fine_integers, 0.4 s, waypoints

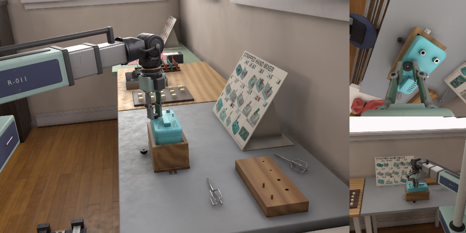R 563 308 153, 0 0 -100, 83 55 0, 22. Base. Camera 493 -791 562, 12 93 -36, 99 -14 -5
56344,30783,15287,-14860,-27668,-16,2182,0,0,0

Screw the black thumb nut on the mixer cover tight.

56341,30780,15284,-27147,-15805,-23,1409,-1,4,3
